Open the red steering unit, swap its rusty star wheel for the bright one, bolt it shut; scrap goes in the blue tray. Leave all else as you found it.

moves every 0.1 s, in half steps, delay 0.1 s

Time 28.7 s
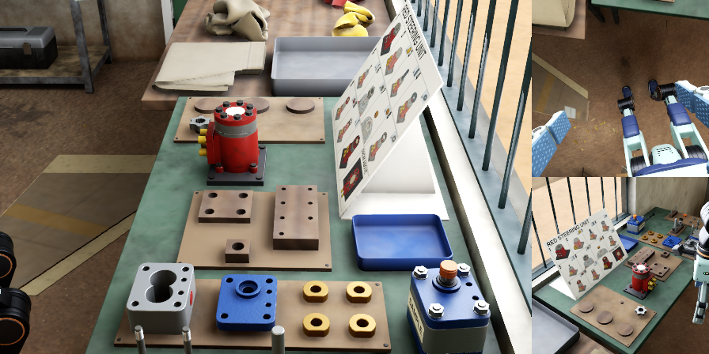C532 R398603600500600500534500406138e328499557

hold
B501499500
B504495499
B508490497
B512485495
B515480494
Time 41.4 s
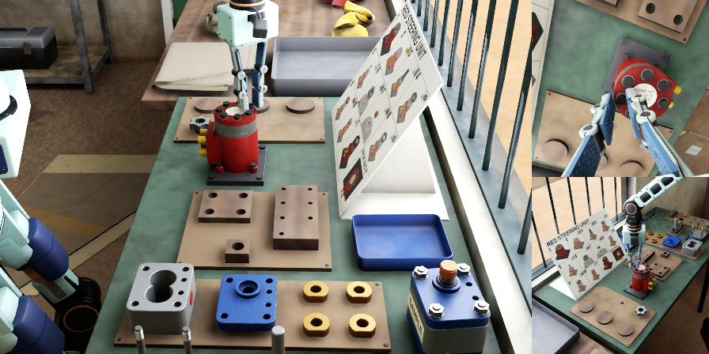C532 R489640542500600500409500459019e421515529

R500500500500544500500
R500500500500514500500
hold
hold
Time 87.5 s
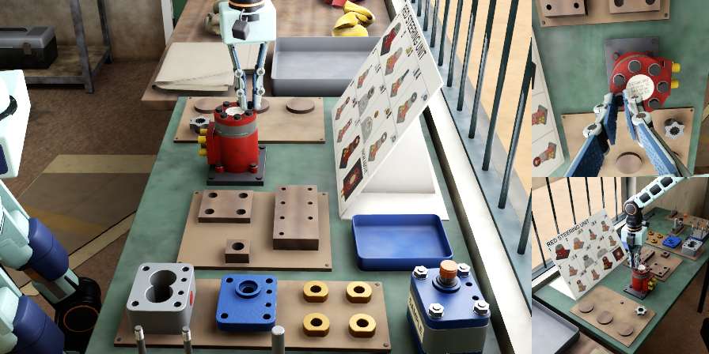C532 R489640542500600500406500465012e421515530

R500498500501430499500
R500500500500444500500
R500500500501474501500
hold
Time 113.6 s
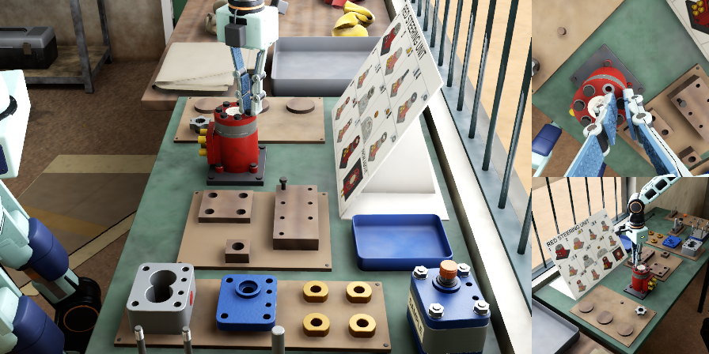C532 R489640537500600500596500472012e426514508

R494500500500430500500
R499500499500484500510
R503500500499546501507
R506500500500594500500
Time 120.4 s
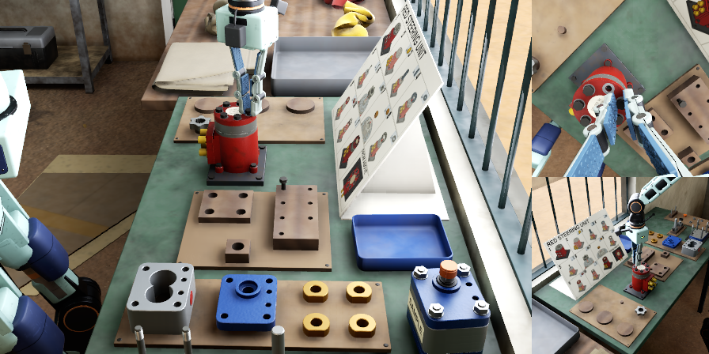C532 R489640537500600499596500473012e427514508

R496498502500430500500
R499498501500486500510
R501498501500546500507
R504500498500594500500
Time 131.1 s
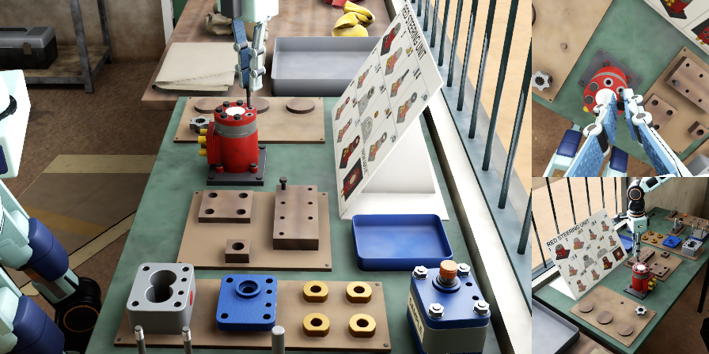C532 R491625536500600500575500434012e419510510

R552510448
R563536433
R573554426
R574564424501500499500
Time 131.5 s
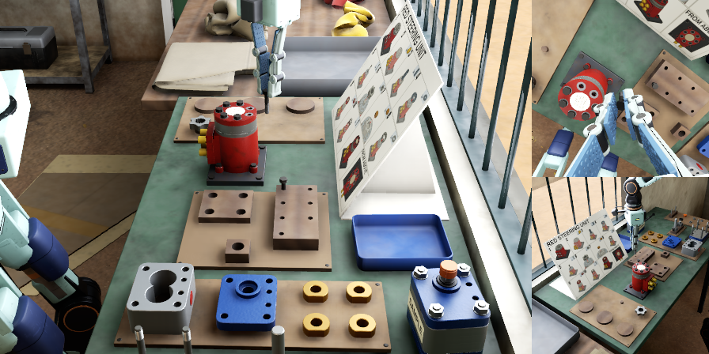C532 R503629524499600500575500434012e430517506

R570562429
R558550442
R541538459
R522534477
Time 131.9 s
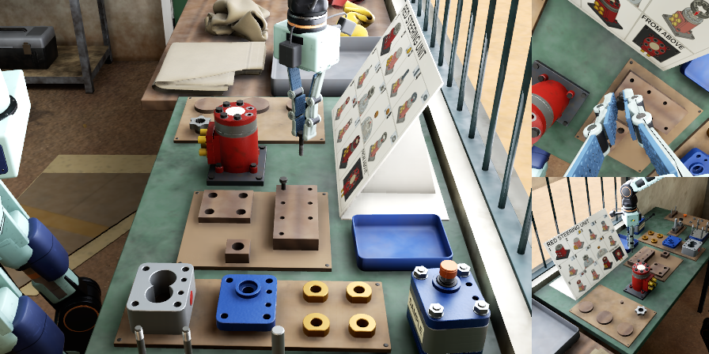C532 R516641510499600500575501434012e442528500

R508530491
R503518500
hold
R499500501
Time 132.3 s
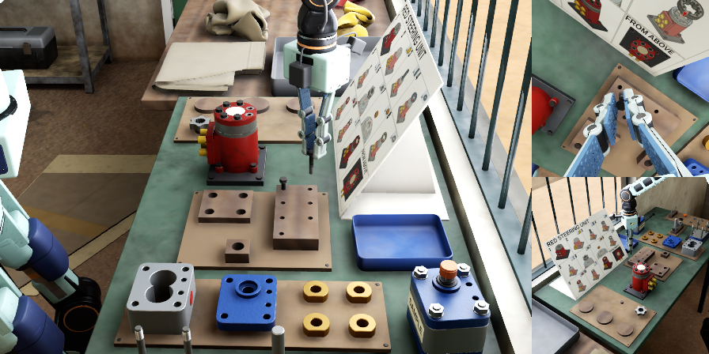C532 R518646508500600500575500434012e444530500

hold
R500502500
R499514501
R499530504
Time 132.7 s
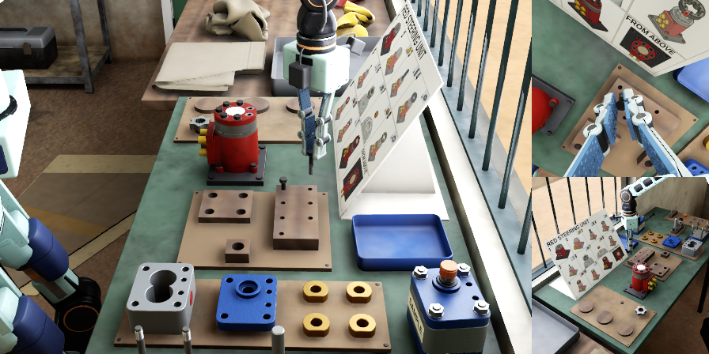C532 R518648508500600500575500434012e444530500

R499536504
R499534501
R500530500
R500526500
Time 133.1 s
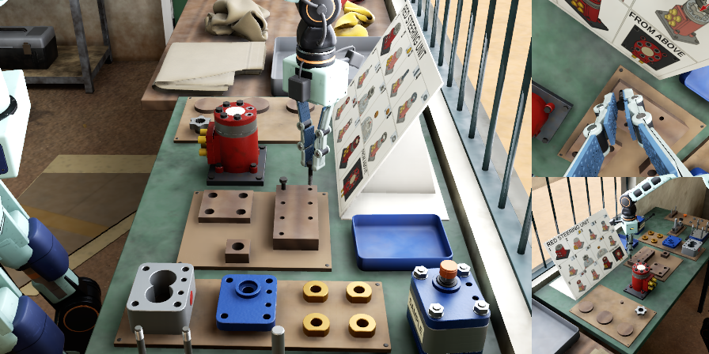C532 R518655508500600500575500434012e446534500

R500514500
hold
hold
R500500500
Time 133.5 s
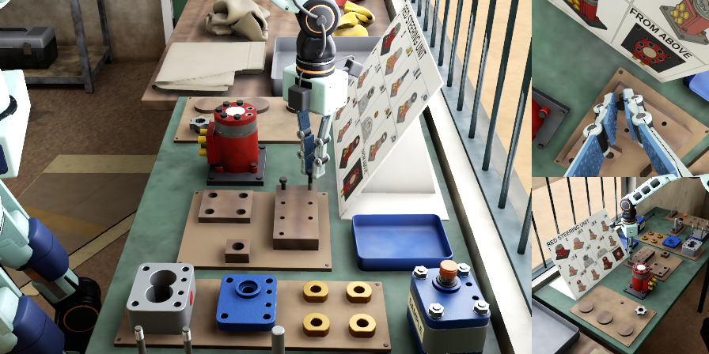C532 R518657508500600500575500434012e447534500

R500502500
R500510500
R500518500
R500522500
R500520500
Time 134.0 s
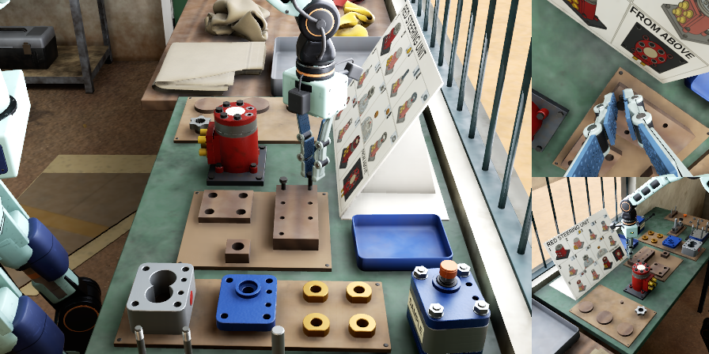C532 R518659508500600500575500434012e448536500

R500512500
hold
hold
R500504500500500500510
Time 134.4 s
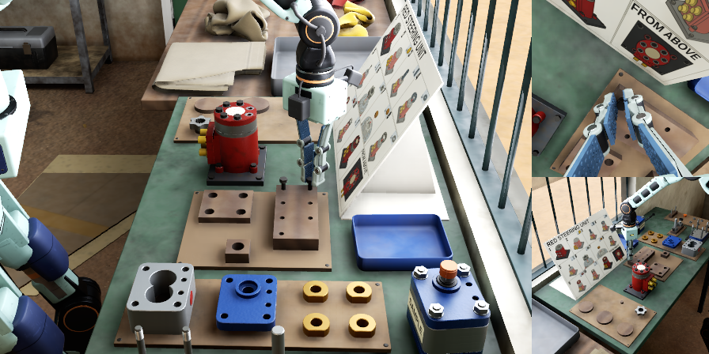C532 R518661508500600500575500434012e449537500

hold
hold
hold
R500490500
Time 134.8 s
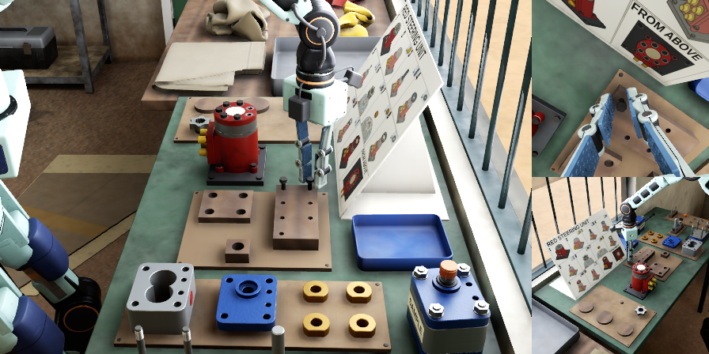C532 R518662508500600500575500434022e449537500

R499474501500502500500
R486458509500516500497
R469452521500536500500
R449446534500560500500
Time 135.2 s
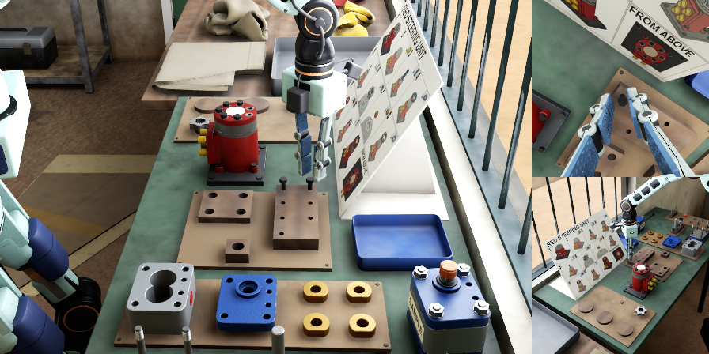C532 R516655510500600500569500428019e444531502

R429436549499584501500
R420430556499598501500
R417428559501602501500
R422442553501596501500
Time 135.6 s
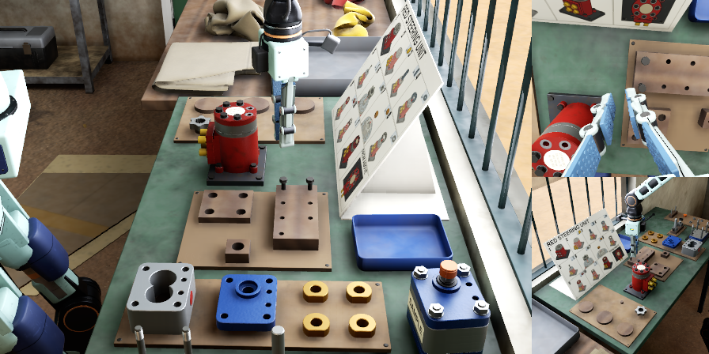C532 R501641520501600500511500401019e428516513

R429462546500586503500
R445486538500570503500
R461508527500548503500
R478524515500526503500
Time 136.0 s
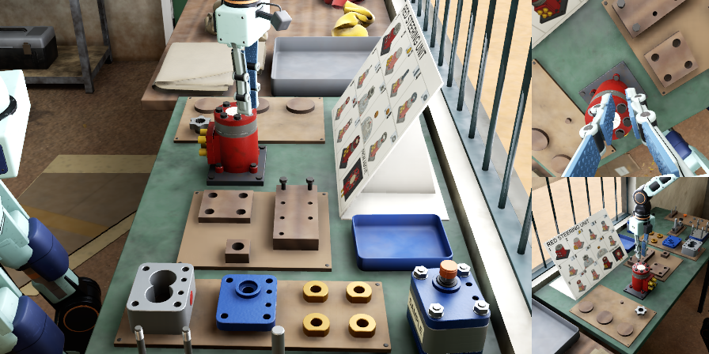C532 R487634530501600500455501411019e417510518

R492532506500512503500
R499526501
hold
R500502500
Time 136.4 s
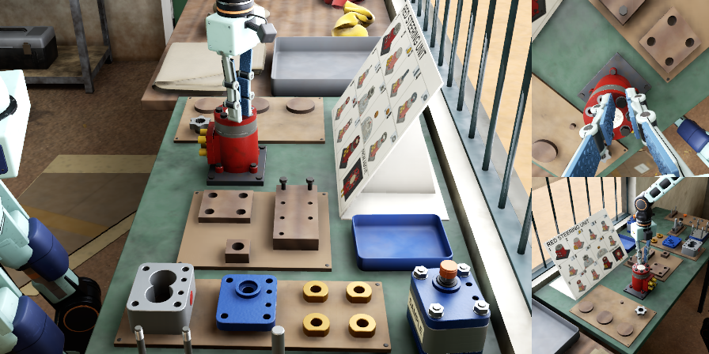C532 R485640531500600500447500415019e419511520

hold
hold
R501500501500500500490
R501498501500494500500
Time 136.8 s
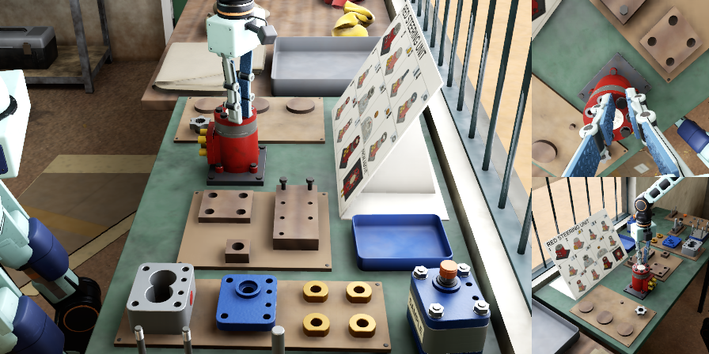C532 R485640531500600500448500415016e419511520

R501500501500462500500
R504500504501428499500
R503500506500412500495
R503498506500408500495
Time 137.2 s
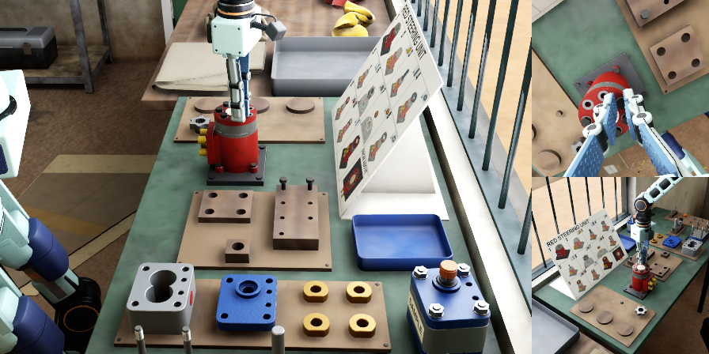C532 R485640532499600500490500401012e421512517

R500498506501410499500
R500498506501408499500
R500498506501408499500
R499498504500416500500
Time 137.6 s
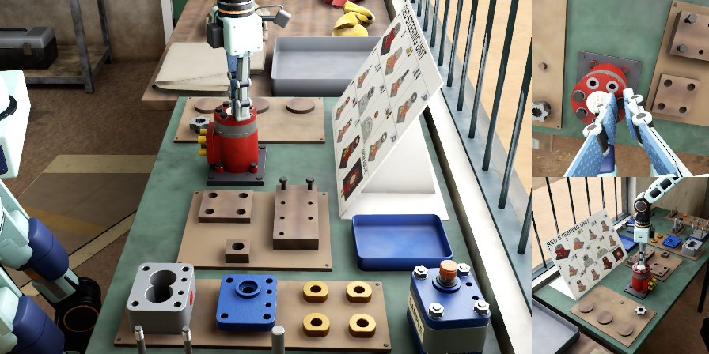C532 R485640533500600500562500421012e421511513

R500498503500450500500
R501500501500490500510
R504500498500546500507
R504500496500594500500
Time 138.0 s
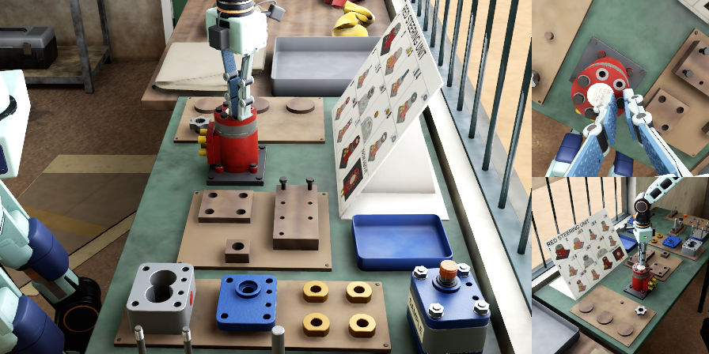C532 R485640533500600500562500421018e422511512

R501500493500614500500
R500500494500618500500
R500500494500618500500
R497502494500620500500
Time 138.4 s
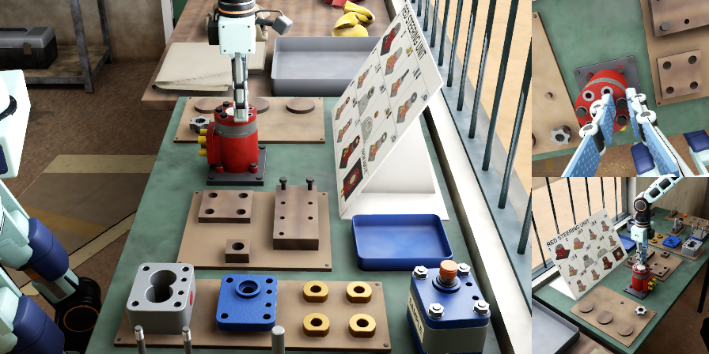C532 R485640531500600500468500405019e420511518

R496500493500618500500
R494500495500618500500
R494500497500620500500
R494502497500602500489
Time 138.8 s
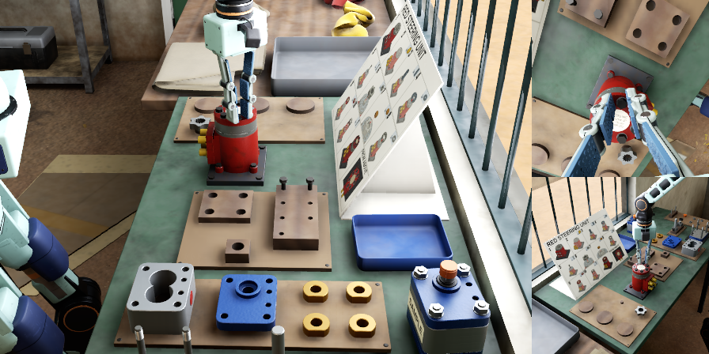C532 R484640530500600500411500455019e418511523

R499500499500520500500
R504500501500430500500
R507498504500388500500
R507498504500380500500
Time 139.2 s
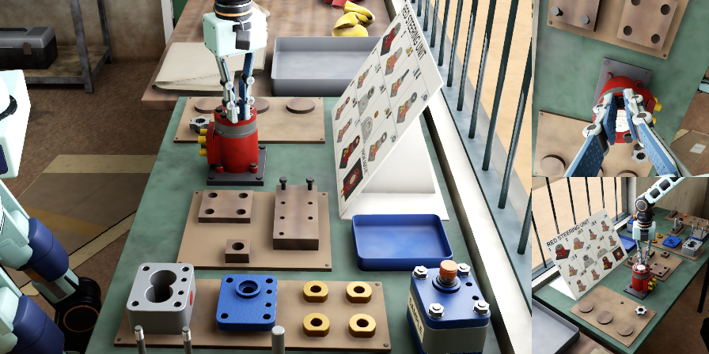C532 R485640531500600500426500433012e419512522

R506498505501380499495
R506498505501380499500
R504498507501380499500
R502498507501380499500
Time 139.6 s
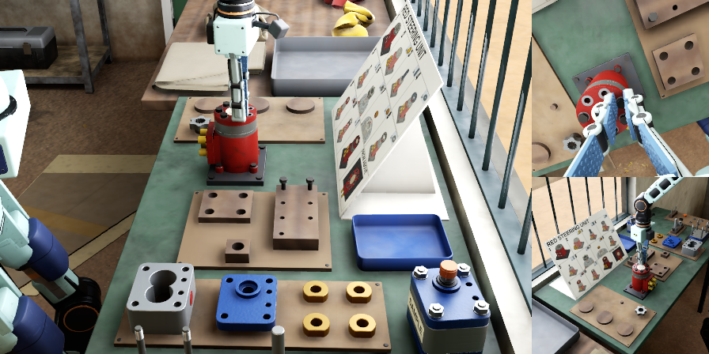C532 R485640532499600500507500400012e421511516

R502498507501382499500
R500498506501390499500
R502498504501430499500
R503498503500484500510
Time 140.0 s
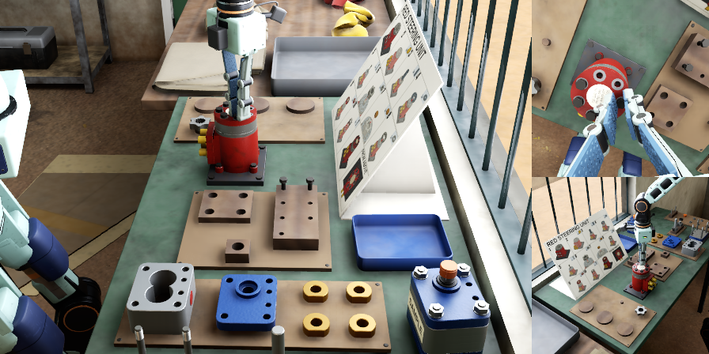C532 R485640533500600500572500430012e422511511

R504498498500546500507
R506498497501594499500
R501500496500614500500
R500502494500620500500
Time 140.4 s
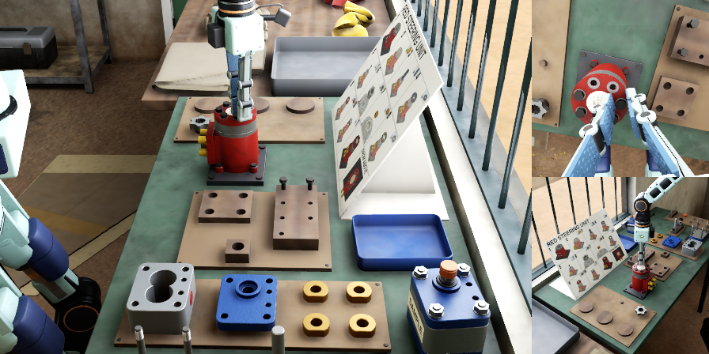C532 R485640532500600500512500401019e421511515

R500502494500620500500
R498500493500618500500
R496500493500618500500
R494500495500616500500
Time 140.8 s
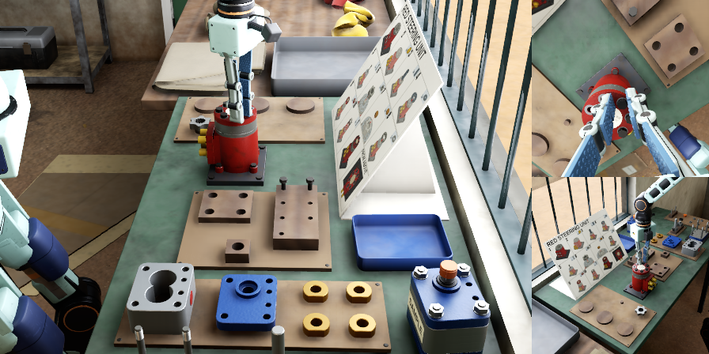C532 R485640531500600500438500421019e419511520

R494500497501618501500
R494502497500604503489e491504533
R499502499499520501500
R503500503499430499500
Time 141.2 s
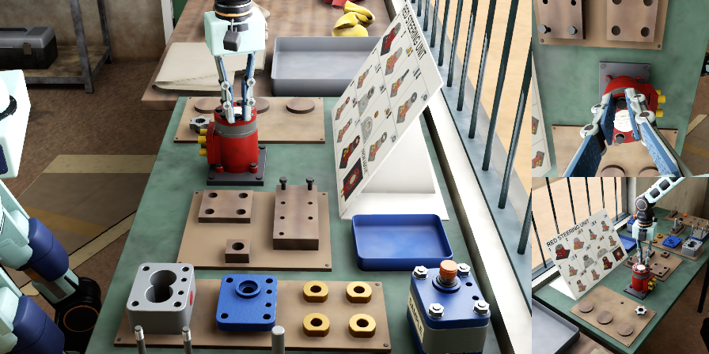C532 R484640530500600500405500468013e418512525

R506498505501390499500
R506498505501382499500
R504498507501380499495
R504498507501380499500
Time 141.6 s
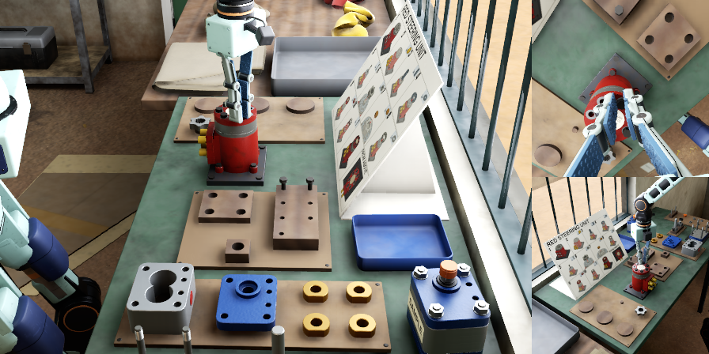C532 R485640531500600500463500407012e420511519

R502498507500384500500
R502498507500380500500
R499498507501380499500
R499498504503390500500
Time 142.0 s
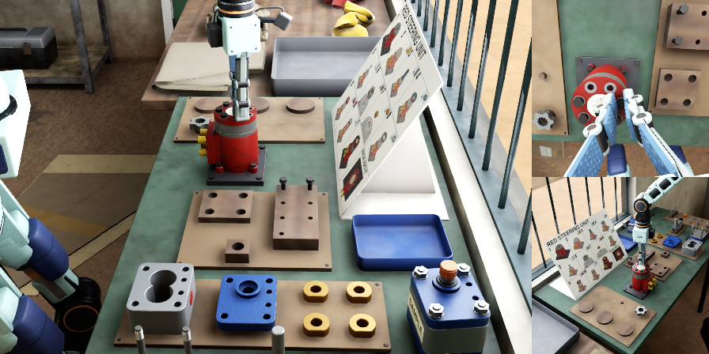C532 R485640533500600500558500419012e421511514

R500498503501434501500
R501498501500476500500
hold
hold
